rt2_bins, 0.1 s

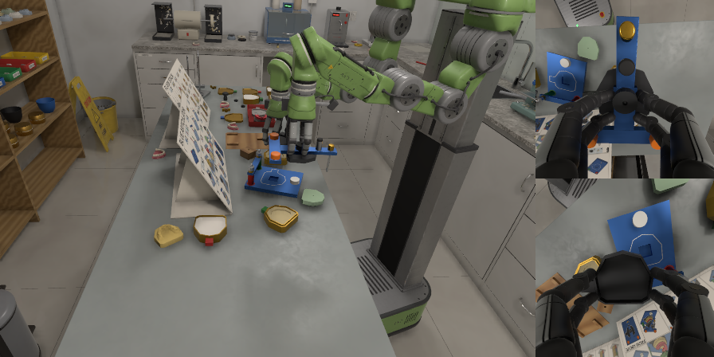R 532 -122 153, 0 0 -100, 75 66 -1, 75, tips 19 -47 147, 18 44 147, -18 44 147, -18 -48 146. L 609 184 282, 0 0 -100, 35 94 0, 25, tips 18 21 146, 18 -21 145, -18 -21 145, -18 21 145. Base. Camera 1002 921 710, -33 -77 -54, -93 36 5

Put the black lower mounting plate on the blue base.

0 135 140 122 128 129 141 133 128 128 128 128 128 128 128 128 128 128 128 128 128 128 128 128 128 128 233 128 128 128 128 128 128 128 128 128 128 128 128 128 128 128
